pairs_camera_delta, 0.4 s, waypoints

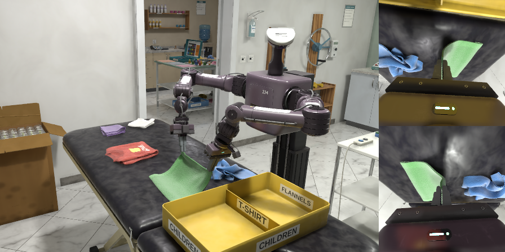R -31 113 1643, 4 100 -7, 89 0 46, 2. L 91 178 1445, -31 81 50, -82 4 -57, 3. Base. Camera 1576, 2 -95 -31

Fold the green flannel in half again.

R: position x=-10 y=-8 z=-9 rotation rx=-0.4 ry=-0.3 rz=+0.8 grip=-2 | L: position x=-10 y=-8 z=-9 rotation rx=-0.9 ry=-0.7 rz=+0.5 grip=-3
